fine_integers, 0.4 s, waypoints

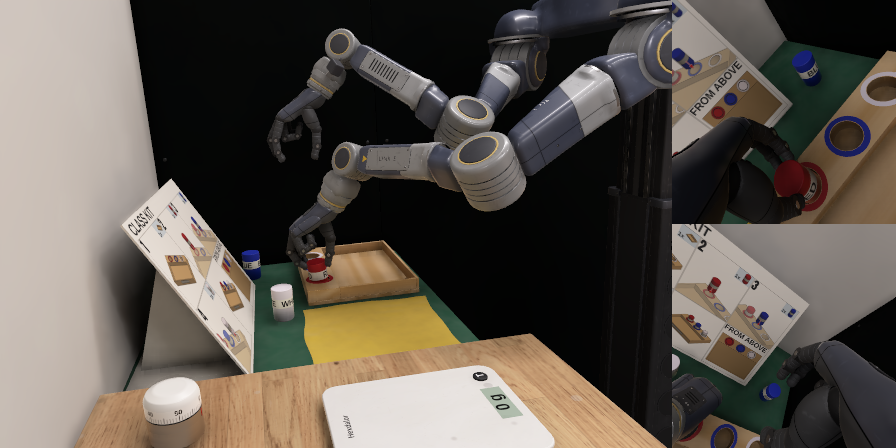R 593 -182 297, 0 0 -100, 100 -9 0, 54, tips 15 12 124, 24 81 125, 6 81 125, -10 40 66, -21 39 59. L 581 -120 75, -8 -4 -100, -94 34 6, 33, tips 16 -22 125, 24 -70 125, 6 -69 125, -10 -42 56, -22 -42 51. Base. Camera 681 945 422, -14 -96 -24, -99 16 -7
59328,-18171,29668,23174,21139,17,5406,1508,1218,12440,2385,8131,12534,640,8118,12542,-1033,3975,6563,-2119,3909,5946,58062,-12000,7539,17532,-25008,-101,3258,1594,-2172,12460,2412,-6967,12504,622,-6893,12500,-980,-4221,5633,-2201,-4162,5078,0,0,0

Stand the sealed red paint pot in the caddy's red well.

59378,-18163,29631,23170,21138,-2,5345,1523,1196,12441,2382,8102,12534,564,8148,12541,-1042,3981,6563,-2146,3914,6007,58093,-11803,6739,17599,-25043,-142,3644,1516,-1924,12459,2435,-7234,12489,626,-7236,12546,-989,-4236,5624,-2136,-4084,5126,-56,-20,0
